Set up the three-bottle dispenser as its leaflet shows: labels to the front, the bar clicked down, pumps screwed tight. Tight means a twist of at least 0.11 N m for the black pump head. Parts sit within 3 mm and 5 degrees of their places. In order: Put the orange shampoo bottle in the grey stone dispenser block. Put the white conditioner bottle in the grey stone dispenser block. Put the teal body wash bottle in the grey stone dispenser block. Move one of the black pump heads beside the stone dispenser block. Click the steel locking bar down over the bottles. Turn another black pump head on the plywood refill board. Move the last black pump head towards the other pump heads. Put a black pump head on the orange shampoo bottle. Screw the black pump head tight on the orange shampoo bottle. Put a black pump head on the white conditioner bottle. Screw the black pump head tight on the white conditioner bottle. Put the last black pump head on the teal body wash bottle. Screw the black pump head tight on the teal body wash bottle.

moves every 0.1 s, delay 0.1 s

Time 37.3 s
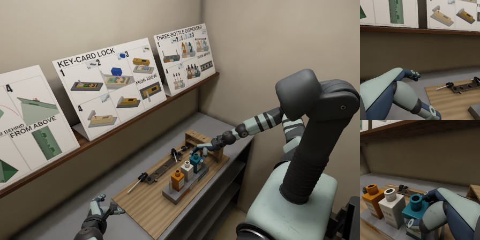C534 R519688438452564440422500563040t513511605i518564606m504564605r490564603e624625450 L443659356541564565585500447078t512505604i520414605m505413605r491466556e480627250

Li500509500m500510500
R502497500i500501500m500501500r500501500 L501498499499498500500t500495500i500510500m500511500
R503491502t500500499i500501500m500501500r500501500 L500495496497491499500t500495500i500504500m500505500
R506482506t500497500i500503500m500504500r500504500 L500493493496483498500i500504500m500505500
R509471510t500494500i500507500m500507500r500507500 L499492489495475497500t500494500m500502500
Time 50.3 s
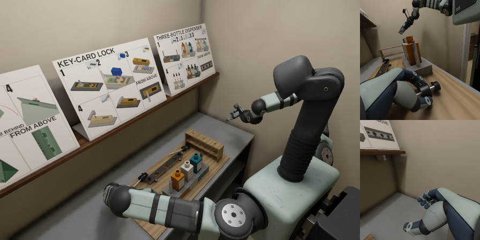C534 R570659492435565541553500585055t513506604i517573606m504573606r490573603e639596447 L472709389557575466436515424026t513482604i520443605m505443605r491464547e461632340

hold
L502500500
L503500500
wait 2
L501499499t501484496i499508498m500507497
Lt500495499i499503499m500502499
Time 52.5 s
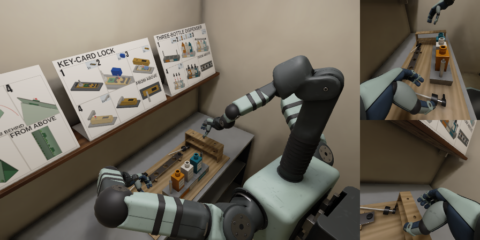C534 R526673470459591504493492599055t513506604i517573606m504573606r490573603e600594445 L464683391556581483505476403047t513491604i520431605m505431605r492466555e465605315

R454523479501482492500 L491476498495468507500
R454524478501482492500 L491476498497467506500
R455524479501482492500 L491477499498467506500
R456525480502482493500 L491478498500467505500
R457527480502481494500 L492479499503467505500
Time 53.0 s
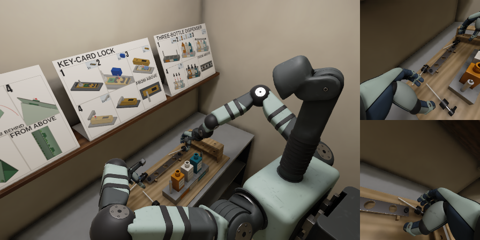C534 R501686458475597494458494591055t513506604i517573606m504573606r490573603e578604439 L458671391548587511563474427047t513491604i520431605m505431605r492466555e470602301

R458529479502480494500 L492480498505467505500e502506488
R460530481502479494500 L492481498506467505500e497512493
R468529485502480495500 L492483498508468505500e497508499
R478525489503484497500 L493485498510468505500e501494505
R491514495502491499500 L495487499512469505500e503484512
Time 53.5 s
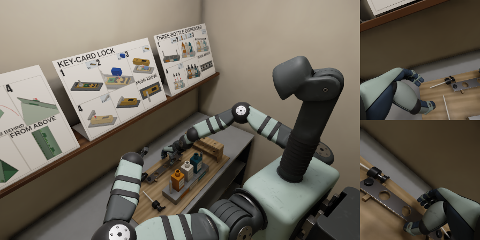C534 R480703448489599492427498569055t513506604i517573606m504573606r490573603e563619430 L451661391522587545596488476047t513491604i520431605m505431605r492466555e471604298

R500503499 L496488499513470506500e505477520
L497494498515470507500e506472532
L498499499516471507500e508470545
R501500500500500500500 L498503500515476506500
L500505501512483505500e511479551
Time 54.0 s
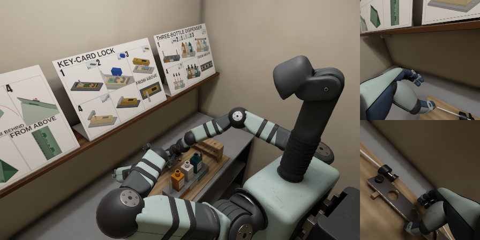C534 R479705447490599492424497565055t513506604i517573606m504573606r490573603e562620430 L447658391480571567596500529047t513491604i520431605m505431605r492466555e474589317

L501503500507491503500e509487533
L501501498503496501500
hold
hold
L502499500
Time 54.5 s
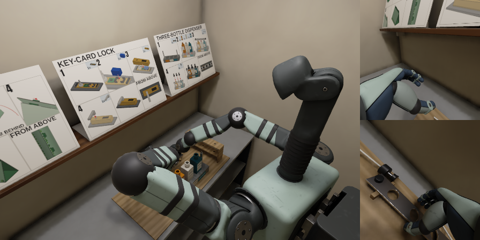C534 R479705447490599493424497565055t513506604i517573606m504573606r490573603e562620430 L446659391469564570592500540047t513491604i520431605m505431605r492466555e477586325

hold
R503499501
R504499502
hold
hold
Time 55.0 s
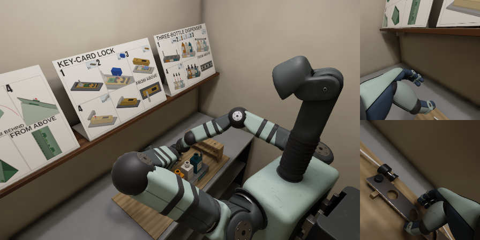C534 R479705448490599492424497565055t513506604i517573606m504573606r490573603e563620430 L446659391469564570591500540047t513491604i520431605m505431605r492466555e477586325

R501500499i500501500
R501506499t500504500i500497500m500496500r500497500
R501512499t500507500i500494500m500493500r500493500
R501509500t500505500i500491500m500495500r500490500
Rt500505500i500496500m500494500r500495500
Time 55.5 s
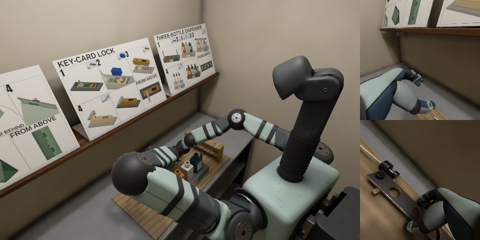C534 R479709448490599492424497565044t513511605i517567606m504567606r490567603e562622430 L446659391469564570591500540047t513491604i520431605m505431605r492466555e477586325

Rt500504500i500495500m500495500r500496500
R502499499t500504500
Rt500502500
Rt500511499i500493499m500496499r500494500
Rt501519496i500489498m500494498
Rt501516496i500491498r500496499
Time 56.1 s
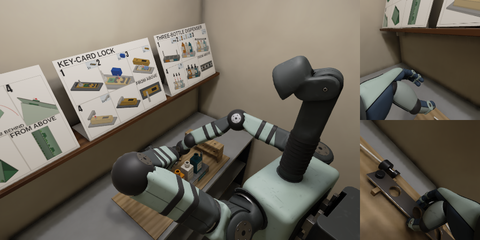C534 R479709448490599493424497565034t513515605i517561606m504562605r489562603e562622430 L446659391469564570591500540047t513491604i520431605m505431605r492466555e477586325

Rt501511498i500495499m500497499r500496499
Rt500507499i500496499m500498500r500497499
Rt500505499i500498499m500499499r500498499
Rt500504500i500499500
R501499499t499503500m499500500r500499500
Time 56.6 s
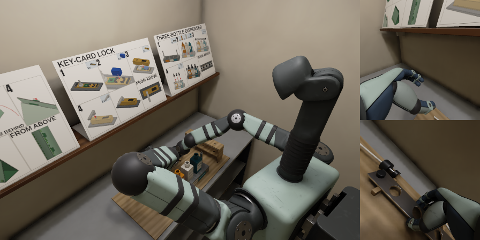C534 R479709448490599492424497565035t513514604i517562605m504562605r489561602e562623430 L446659391469564570591500540047t513491604i520431605m505431605r492466555e477586325

Rm500500501
Rr501500500
R502499499t500503500i500499500m500499500r500499500
Rt500502500
Rt500501500
R502495499i500500499
R503489498m500500499
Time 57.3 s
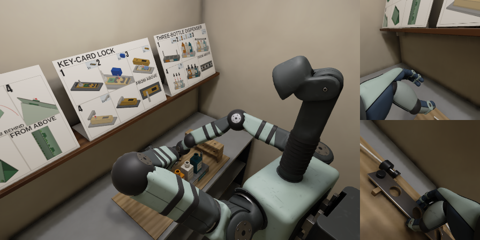C534 R479708447490599492424497565036t513513605i517562605m503562606r489562603e562622430 L446659391469564570591500540047t513491604i520431605m505431605r492466555e477586325

R505479497500499500500t500507499i500497500m500499500
R508468495t501516497i500492499m500497499r501498499
R513461490t502523493i500486497m500492498r501496499
R520458484t502521494i500486497m500491498r500496499
R520465485t499493502i500502501m500500501r500498500
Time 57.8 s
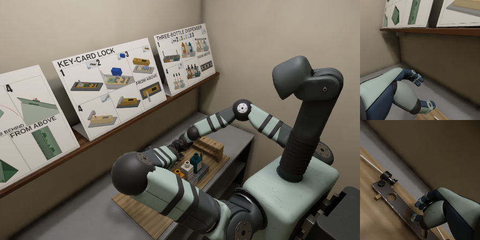C534 R484691443490599492423497564004t514535600i517549603m503555604r490558602e568606431 L446659391469564570592500540047t513491604i520431605m505431605r492466555e477586325

R512482492t498490505i500504503m500499502r500496500
Rt498493504i500502502m500498501
Rm500495500r500496500
Rt500504500i500495500m500495500r500496500
Rt500504500i500496500m500495500r500496500
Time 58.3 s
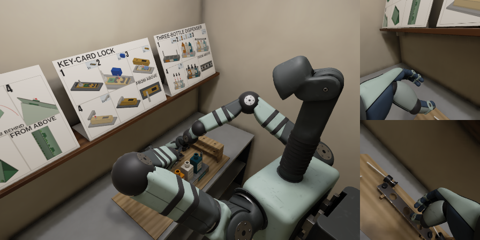C534 R487687441490599492423497564011t513528604i517551605m503552605r490553602e570602431 L446659391469564570591500540047t513491604i520431605m505431605r492466555e477586325

Rt500504500i500495500m500495500r500496500
Rt500503500i500495500m500495500r500496500
Rt500504500i500495500m500495500r500496500
R499504502t500496500i500504500m500504500r500502500
R491517508500502500500t500492500i500509500m500509500r500507500
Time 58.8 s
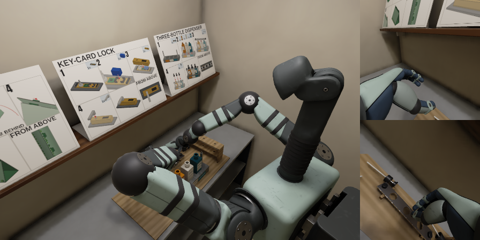C534 R487688441490599492423497564001t513532604i518545606m503546605r490548602e570603431 L446659391469564570592500540047t513491604i520431605m505431605r492466555e477586325

R484530513500504500500t500489500i500513500m500512500r500510500
R484538513500504501500t500488500i500512500m500512500r500511500
R489536509t500488500i500512500m500511500r500511500
R496521504500501501500t500488500i500511500m500511500r500512500
Rt500488500i500511500m500511500r500511500
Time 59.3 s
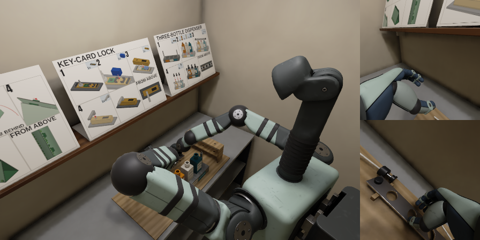C534 R479704447489599492427498568037t513515604i518564606m503564605r490564602e562618429 L446659391469564570591500540047t513491604i520431605m505431605r492466555e477586325

Rt500491500i500508500m500509500r500509500
Ri500505500
hold
hold
hold
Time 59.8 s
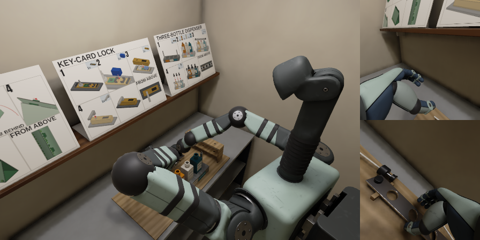C534 R480704447489599492427497568054t513506604i518572606m503573605r490573602e562618429 L446659391469564570592500540047t513491604i520431605m505431605r492466555e477586325

R502499500
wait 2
R502505500
R502510500500500499500t500503500i500499500m500498500r500498500
R502510500t500506500i500496500m500495500r500494500
R501506500t500509500i500492500m500492500r500491500
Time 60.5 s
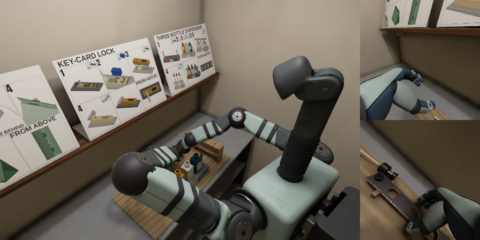C534 R480707447490599492427498568052t513507604i518572606m503572605r490572602e561621429 L446659391469564570592500540047t513491604i520431605m505431605r492466555e477586325

R502503499t500505500i500490500m500495500r500495500
R502501499t500504500i500495500m500495500r500495500
Rt500503500i500496500m500495500r500496500
Rt500504500i500499500
Rt500507499i500494499m500499499r500495500
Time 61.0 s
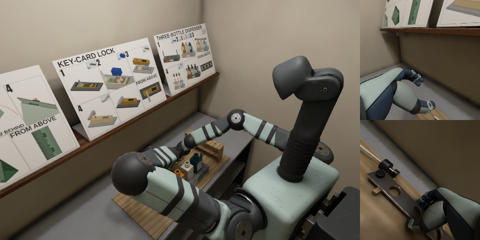C534 R480709447490599492427498568036t513514605i518563606m503563605r490563602e561622429 L446659391469564570591500540047t513491604i520431605m505431605r492466555e477586325

Rt501516497i500490498m500497499
Rt502523494i500486496m501495498r500497499
Ri499487497r500497499
Ri499486497m500494499
Rt501520495i499487497
R501498500t501517496i500488497m500495499r500498500
R502492499t501514497i500490498m500496499
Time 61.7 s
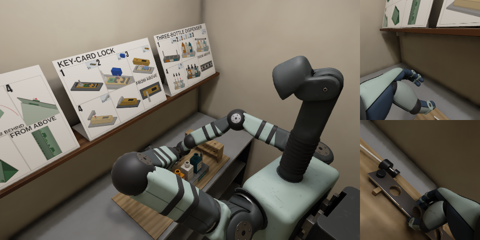C534 R480709447490599492427498568033t513516604i517561605m503562605r490562602e561622429 L446659391469564570591500540047t513491604i520431605m505431605r492466555e477586325

R504484498t501516497
R507474496t502523494i500486497m500494499r500497499
R510465493t502524493i500485496r500496499
R516459487500499500500t502525493i500484496m501493498
R523457482t501525493i499484496
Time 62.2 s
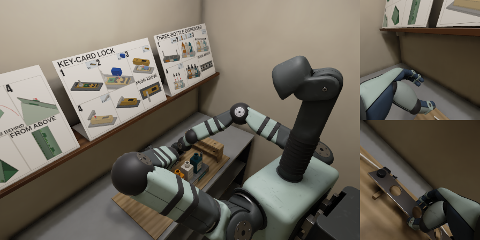C534 R483696444490599492427498568033t513516604i518561605m503562605r489561602e566608430 L446659391469564570591500540047t513491604i520431605m505431605r492466555e477586325

R527457478500498500500e524463502
R529459476
R531462475500499500500
R533467473500498499500
R533479472500498499500
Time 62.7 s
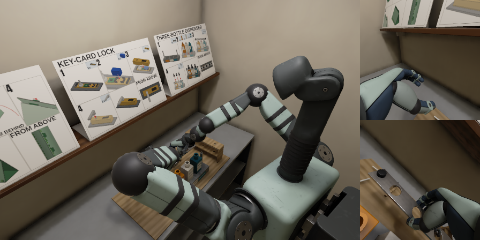C534 R498675432489599493425497566032t513516605i517561605m504561605r489561602e580588429 L446659391469564570592500540047t513491604i520431605m505431605r492466555e477586325

R531492474500498500500
R519505484
R508513495
R502510500
R501503500
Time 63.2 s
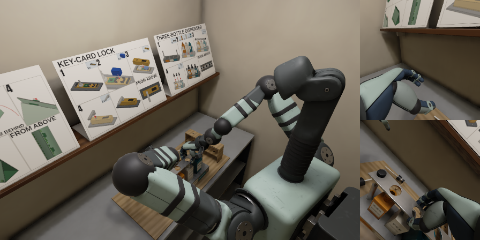C534 R508675424490599492423497564032t513516605i517561605m504561605r489561602e583585429 L446659391469564570592500540047t513491604i520431605m505431605r492466555e477586325

hold
hold
hold
hold
R500500500500499499500
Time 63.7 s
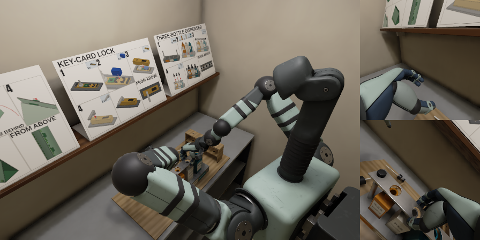C534 R508675423490599492423497564032t513516605i517561605m504561605r489561602e583585428 L446659391469564570591500540047t513491604i520431605m505431605r492466555e477586325

R500502500500498499500
R500503499500498500500
R501503499
R502504499
R502505499t500525492m500494498r501497500
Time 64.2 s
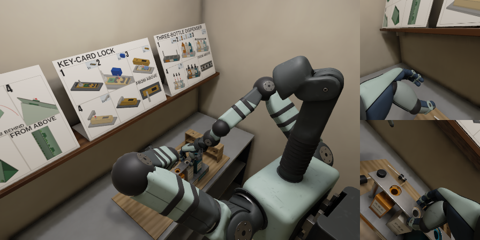C534 R507677423491599492422498562032t513516605i517561605m504561605r489561602e582587429 L446659391469564570591500540047t513491604i520431605m505431605r492466555e477586325

R501505500
R501504500
R502504500
R502505500
R502505499
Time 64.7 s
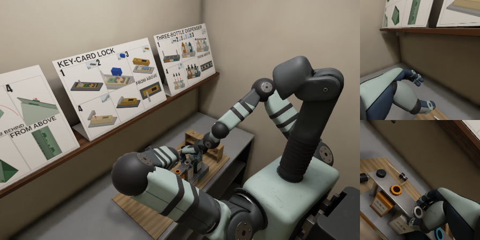C534 R507680424491599492422498562032t512516604i517561605m503561605r490562602e581588430 L446659391469564570591500540047t513491604i520431605m505431605r492466555e477586325

R501504499
R501503500
hold
hold
R501499500t501525493m500494499r500496499
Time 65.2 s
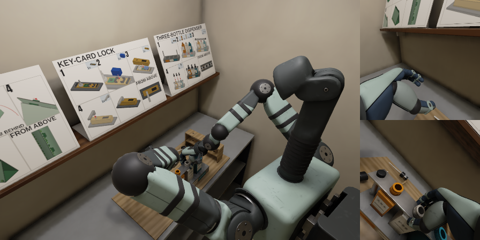C534 R507681423491599493422497562032t512516604i517561605m503561604r490561602e580589430 L446659391469564570592500540047t513491604i520431605m505431605r492466555e477586325

hold
hold
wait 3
R502499499t500514497i500491498m500497499r500498499
Rt500501500i500499500m500499500r500499500
Rt500499500i500501500m500501500r500501500
